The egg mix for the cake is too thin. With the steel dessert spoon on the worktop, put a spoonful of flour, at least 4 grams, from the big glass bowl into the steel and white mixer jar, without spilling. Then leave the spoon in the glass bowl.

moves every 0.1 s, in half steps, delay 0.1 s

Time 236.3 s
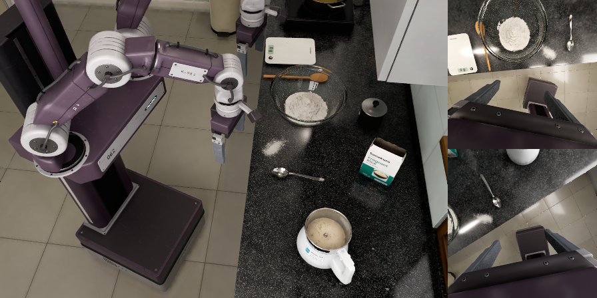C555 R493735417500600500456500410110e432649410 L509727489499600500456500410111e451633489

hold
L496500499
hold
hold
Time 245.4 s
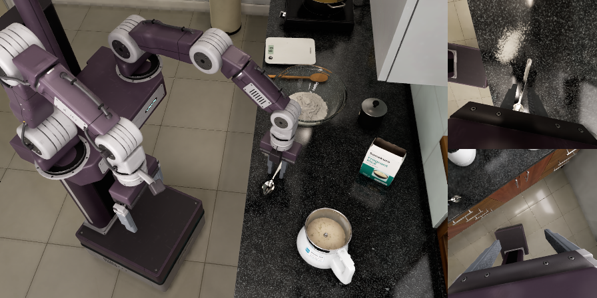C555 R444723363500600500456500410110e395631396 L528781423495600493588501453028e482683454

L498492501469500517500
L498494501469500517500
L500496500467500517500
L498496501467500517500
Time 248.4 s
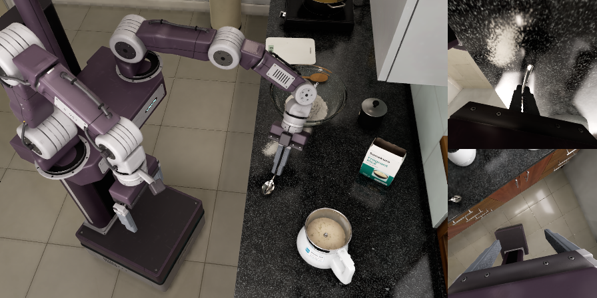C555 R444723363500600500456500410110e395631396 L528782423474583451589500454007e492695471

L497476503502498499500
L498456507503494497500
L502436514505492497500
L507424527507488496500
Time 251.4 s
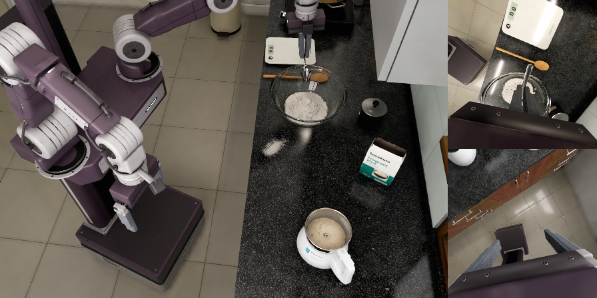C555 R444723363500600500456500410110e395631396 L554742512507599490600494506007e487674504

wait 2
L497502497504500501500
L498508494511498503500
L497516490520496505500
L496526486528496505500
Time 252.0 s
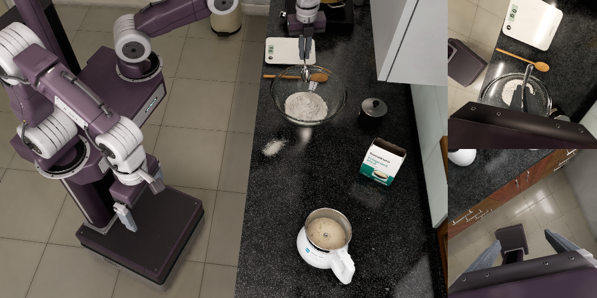C555 R444723363500600500456500410110e395631396 L554744512505600496600495507007e488674503

L497538482533496506500
L497546482533494506500
L499552482524494506500
L501554481516496504500
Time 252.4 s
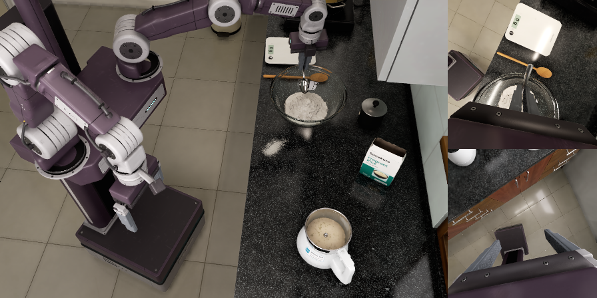C555 R444723363500600500456500410110e395631396 L554753508501598519600498510007e490677494

L501552479504498501500
L500544475494498500500
L500536471485498498500
L504530468481498497500
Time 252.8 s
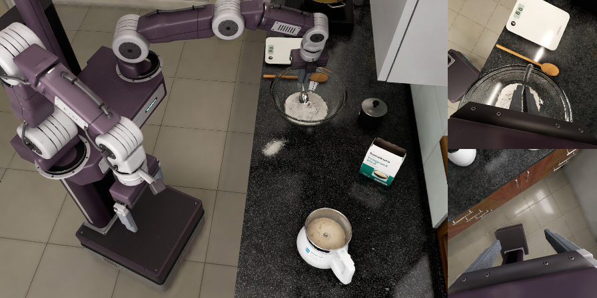C555 R444723363500600500456500410110e395631396 L555763503499598520599499512007e492685490

L503528466474498497500
L503522464470500496500
L502506468465500495500
L501486475465498495500
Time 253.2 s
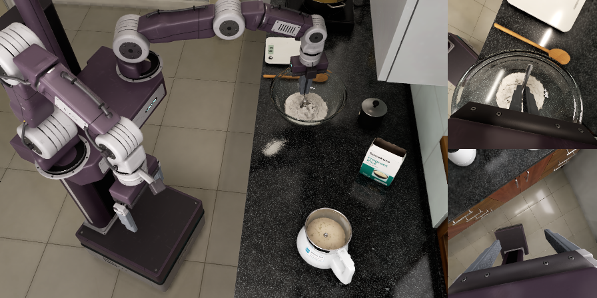C555 R444723363500600500456500410110e395631396 L556769496501600501599499513007e493687492

L500466484467498494500
L498452492472498495500
L495448495470498496500
L497448495466498497500
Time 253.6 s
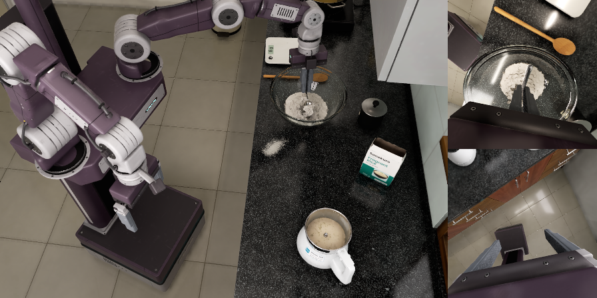C555 R444723363500600500456500410110e395631396 L556762493505597478599499514007e491683498

L497452495466498497500
L497458495472500497500
L497466495481500497500
L497476495487500499500
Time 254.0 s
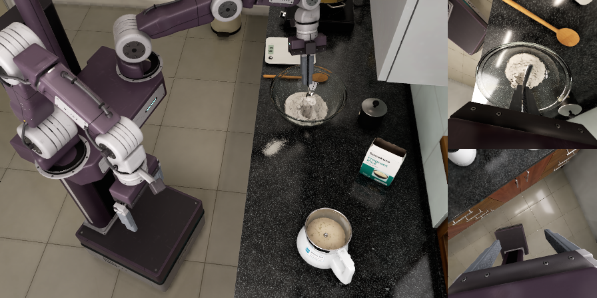C555 R444723363500600500456500410110e395631396 L556753492507590458599500515007e490682505

L497486497
hold
hold
hold
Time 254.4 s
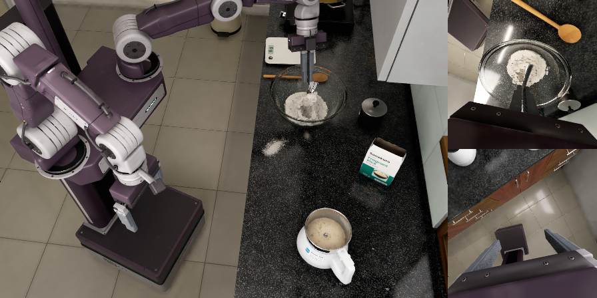C555 R444723363500600500456500410110e395631396 L556751492507588454599500516007e490683507

hold
L496498499
L496498499499498498500
hold
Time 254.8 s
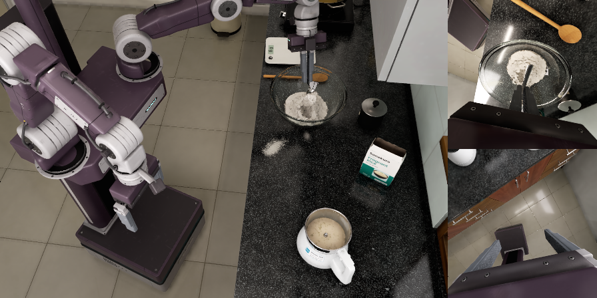C555 R444723363500600500456500410110e395631396 L556751492507588454599500516007e490683507

L496498501500500500500
L498498501
L498498499
L497496495
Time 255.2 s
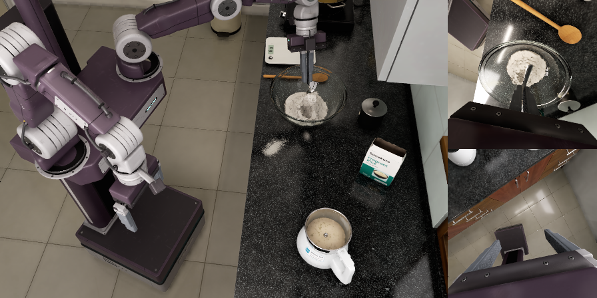C555 R444723363500600500456500410110e395631396 L556751492508588454599500516007e489682507

L497496488
L496496476498500499500
L496496462
L496494445496498499500
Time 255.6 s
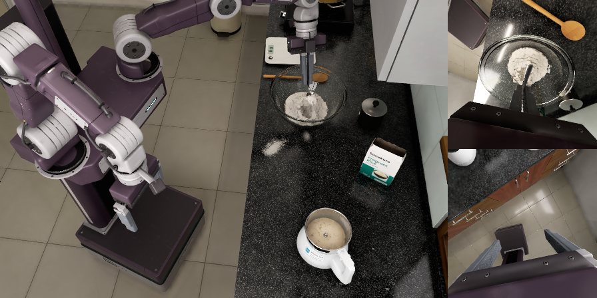C555 R444723363500600500456500410110e395631396 L555751488508588453599500516007e489680506

L495494427495496497500
L496494414495498497500
L495494406495498497500
L494494402495498497500
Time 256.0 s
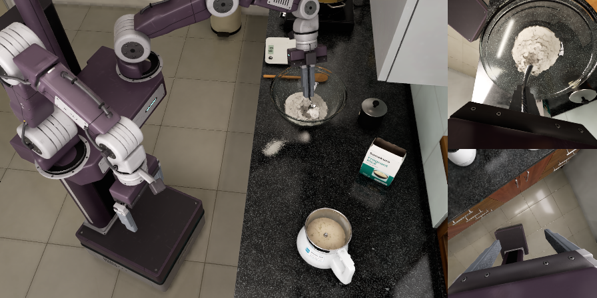C555 R444723363500600500456500410110e395631396 L555751473510587451598499518007e488673499

L494494402495498497500
L496494400495498497500
L496494400497498497500
L496496400498498499500
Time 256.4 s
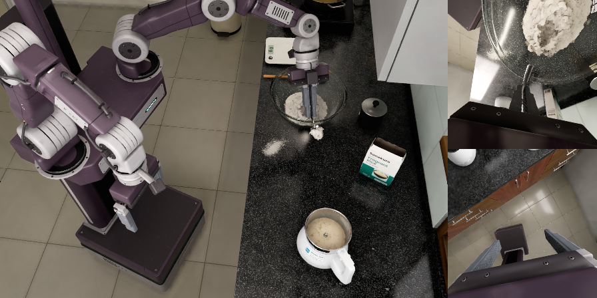C555 R444723363500600500456500410110e395631396 L554750451512585449598498520007e487669489

L495496398498498499500
L495494398497498497500
L496494400497498497500
L496496400497498497500
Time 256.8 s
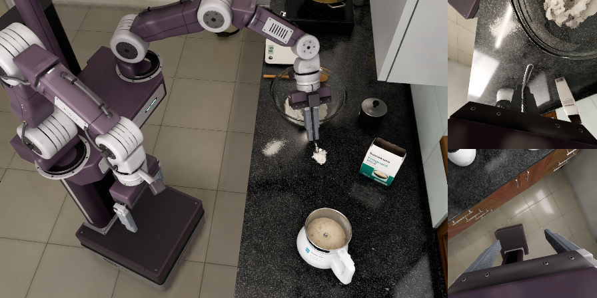C555 R444723363500600500456500410110e395631396 L554750429514584448598497521007e486669478

L496498400497496497500
L496498400497496495500
L496500402495498495500
L497502404495498495500
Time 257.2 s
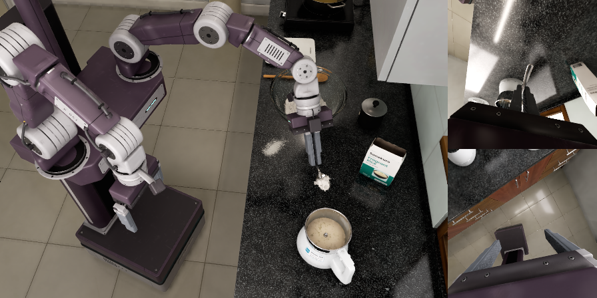C555 R444723363500600500456500410110e395631396 L553750408517583447597495523007e484672467

L498506407497498495500
L498508418496498493500
L498508432496498493500
L497504451
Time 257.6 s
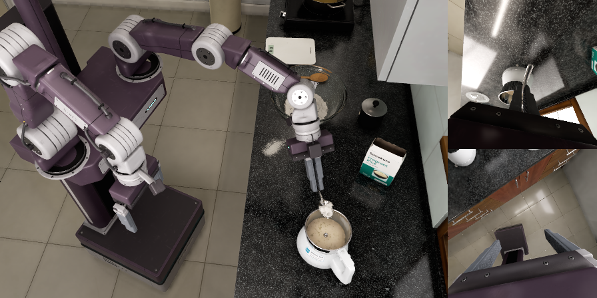C555 R444723363500600500456500410110e395631396 L552752389521581446597492525007e483681457

L498502469497498497500
L498500486
hold
hold
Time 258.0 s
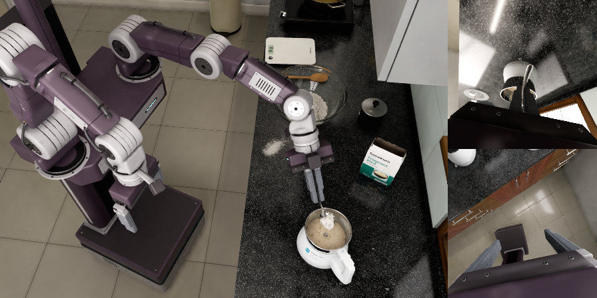C555 R444723363500600500456500410110e395631396 L552753383523580445596491526007e483686453

L499498502
hold
hold
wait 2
L501496504
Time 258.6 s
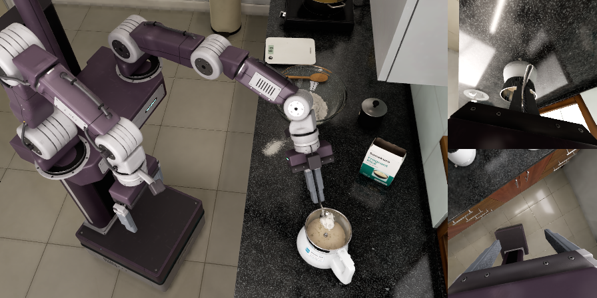C555 R444723363500600500456500410110e395631396 L552753383523580445596491526007e483686453

hold
hold
hold
L499498502503500497500
L501496502508502492500
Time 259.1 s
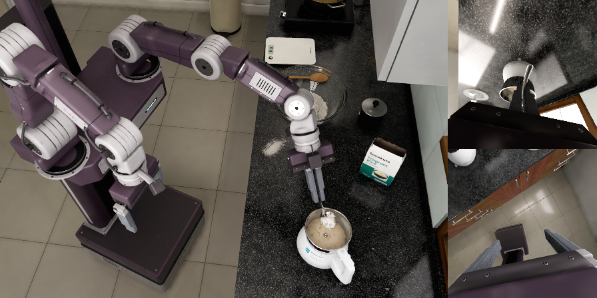C555 R444723363500600500456500410110e395631396 L552752383523580445596491526007e483687453

L500494500515504486500
L502494499521506480500
L504494499526506474500
L506490498526508472500
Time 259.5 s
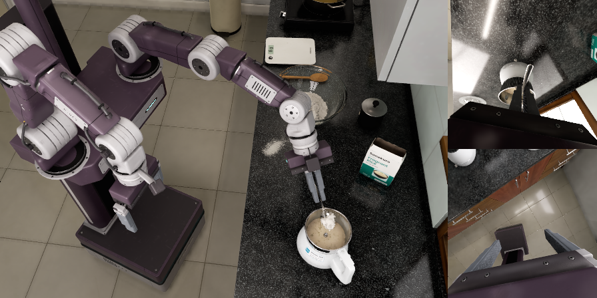C555 R444723363500600500456500410110e395631396 L553752383529583453595479521007e481685450

L504490499526510474500
L504492501528510474500
L504492501528510474500
L504490499526512474500
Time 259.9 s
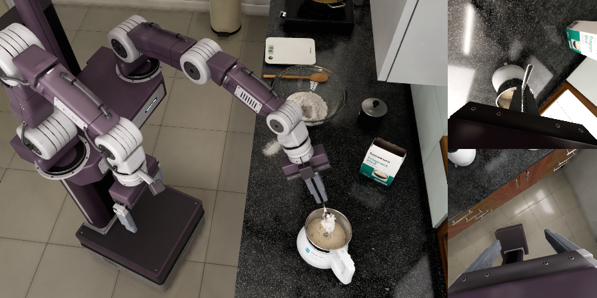C555 R444723363500600500456500410110e395631396 L555751383543584467590457509007e476684445

L503488497526514474500
L503488497527514476500
L503488497527514476500
L503490497527516476500
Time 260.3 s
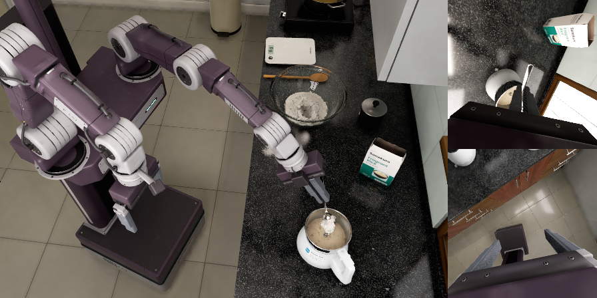C555 R444723363500600500456500410110e395631396 L556749382555580478581442490007e473684441

L503488495527518476500
L503488495525518479500
L502486493526518481500
L502486493526518481500
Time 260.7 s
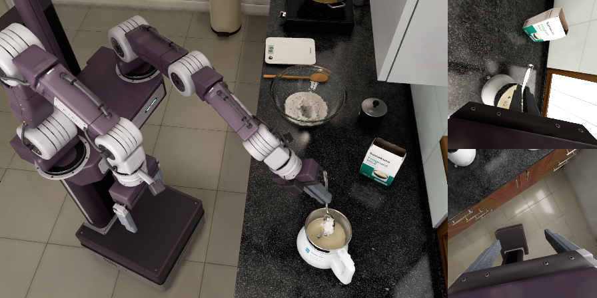C555 R444723363500600500456500410110e395631396 L557747380566574486567433468007e469686437

L500488494528520480500
L500488494528522480500
L500486494526522483500
L500486492527522484500
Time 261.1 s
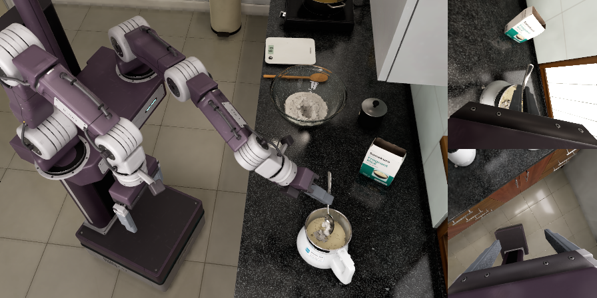C555 R444723363500600500456500410110e395631396 L557745378575566489551433445007e467688434

L502486491527522484500
L501486489527522484500
L499486490527522486500
L497486490526522489500
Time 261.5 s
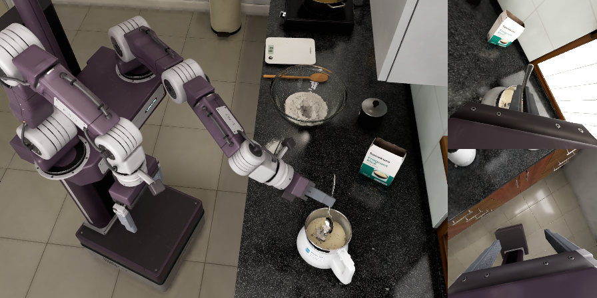C555 R444723363500600500456500410110e395631396 L558742376580559489533442426007e465688433

L498490492521516492500
L499492496513510494500
L500496500505506497500
hold
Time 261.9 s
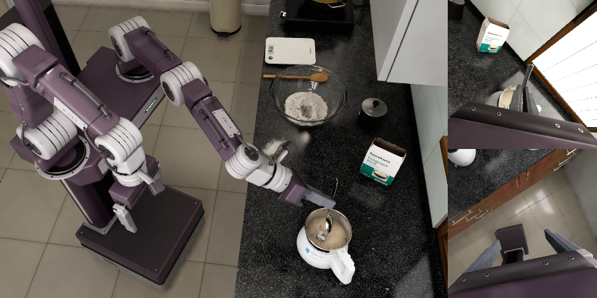C555 R444723363500600500456500410110e395631396 L558740374582556488520453414007e464689432

L499496502500500500500
hold
hold
L500490506497496503500
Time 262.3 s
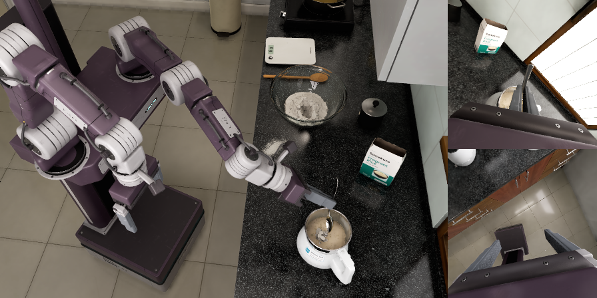C555 R444723363500600500456500410110e395631396 L558740374582555488519453414007e464689432

L498480517495490505500
L499472535490482509500
L498468552485476512500
L498470569483472515500
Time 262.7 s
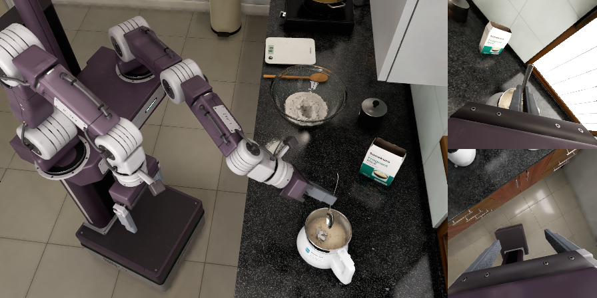C555 R444723363500600500456500410110e395631396 L558737377581558491526451417007e465686433

L496476578484470517500
L497484588482470519500
L498490592483472521500
L497494598483472521500
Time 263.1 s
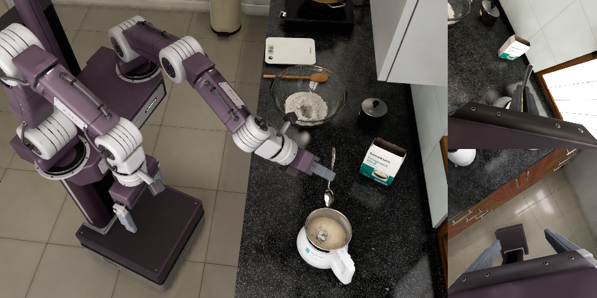C555 R444723363500600500456500410110e395631396 L558732390575566499546446429007e466673439

L496498600483472521500
L497500602482474524500
L497502604482474524500
L498504608482474524500
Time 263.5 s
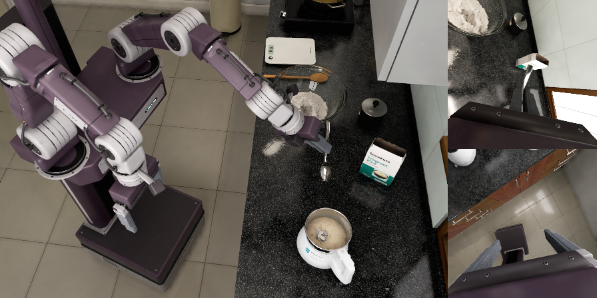C555 R444723363500600500456500410110e395631396 L558732413562578503569447450007e468661450

L497506611482476526500
L497506611482478526500
L497508611484478525500
L495510611484480525500
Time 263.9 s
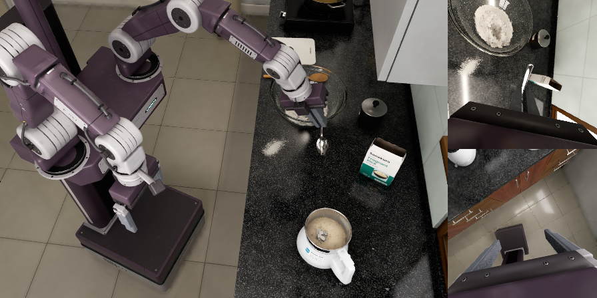C555 R444723363500600500456500410110e395631396 L558733436546589501585456471007e471655463

L497510611483482523500
L496512609483482523500
L496516609485482523500
L496520607485484523500
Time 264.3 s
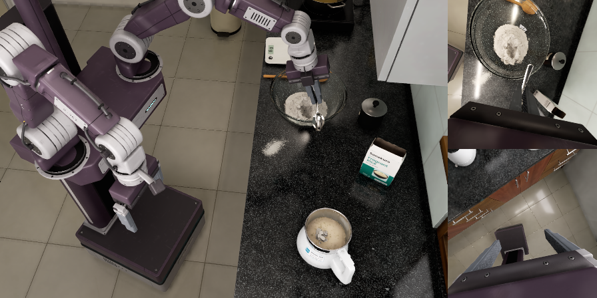C555 R444723363500600500456500410110e395631396 L557736459530595495595470488007e477655477

L497524602485486523500
L495534597487488520500
L495544588489488520500
L496558569488488518500
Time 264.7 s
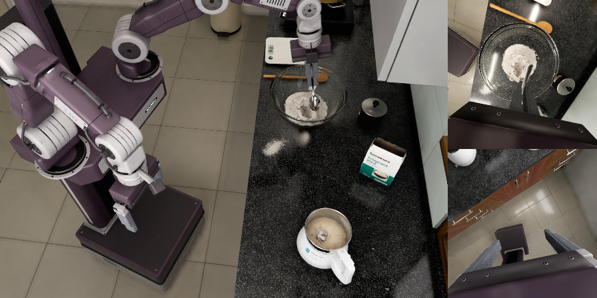C555 R444723363500600500456500410110e395631396 L557741481515598487599485501007e484664490

L497568549492490515500
L497570526494494510500
L497564511497496505500
L497554505499498502500
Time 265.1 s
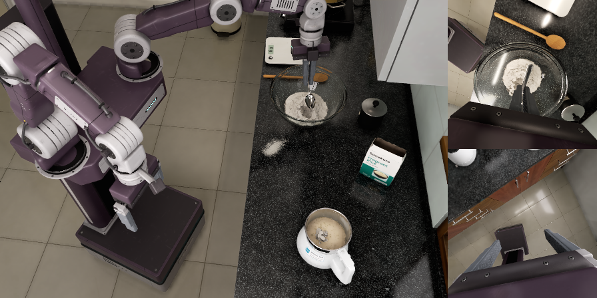C555 R444723363500600500456500410110e395631396 L557755492504598480600497509007e491680498

L497546503498498501500
L497538503
L497532505
L498526507
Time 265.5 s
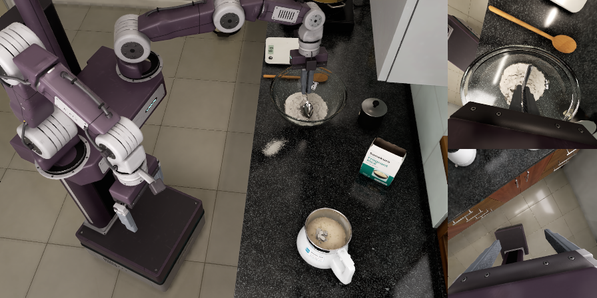C555 R444723363500600500456500410110e395631396 L556766493503598479599499510007e492687499

L497522505
L497516503
L497508503
hold
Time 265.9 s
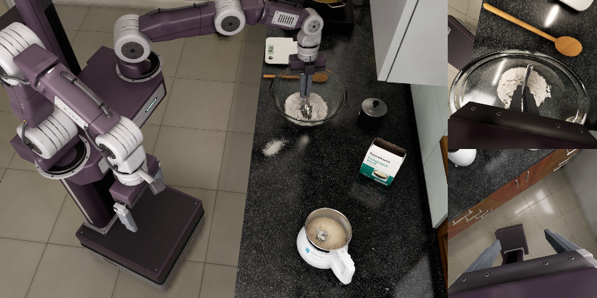C555 R444723363500600500456500410110e395631396 L556772495503598479599499510007e493690500

hold
hold
hold
L498498499
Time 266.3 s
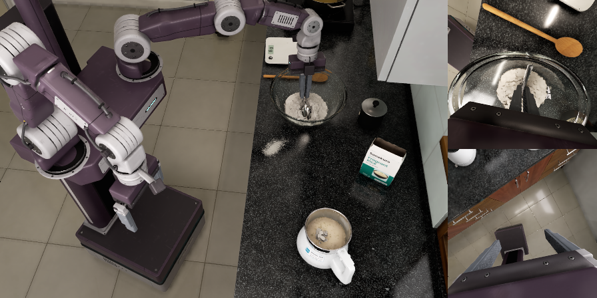C555 R444723363500600500456500410110e395631396 L556772495504598479599499510007e493690500

L497498497
hold
hold
hold
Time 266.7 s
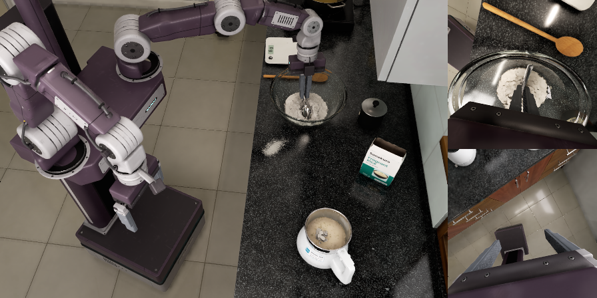C555 R444723363500600500456500410110e395631396 L556772494504598479599499510007e493690500

hold
L498498499500500500520
hold
L499498498
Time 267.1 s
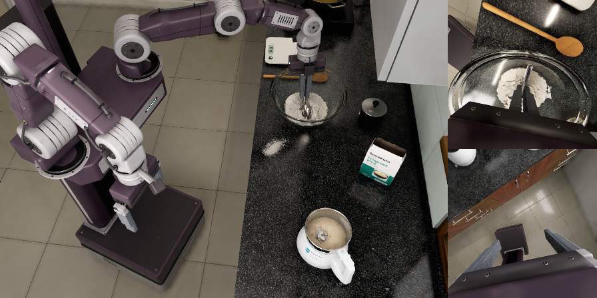C555 R444723363500600500456500410110e395631396 L556772494503598479599499510007e493690500

hold
L498494501
L496484501
L494466502500500500516
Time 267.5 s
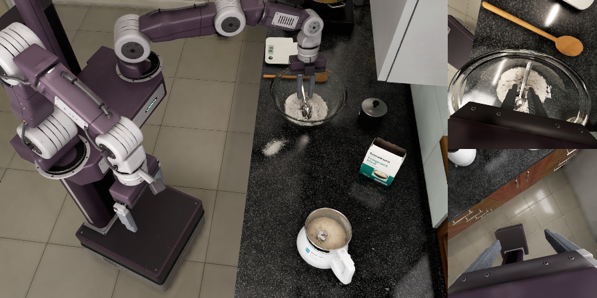C555 R444723363500600500456500410110e395631396 L556772494503598479599499510027e493690500

L490440503
L487420506500500500528
L481406507
L480402510500500500529
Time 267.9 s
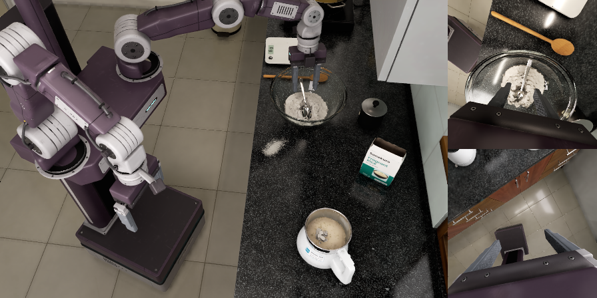C555 R444723363500600500456500410110e395631396 L555761495504598479599499510071e491682500

L478408512
L480420512501500502511
L486442508
L490466503
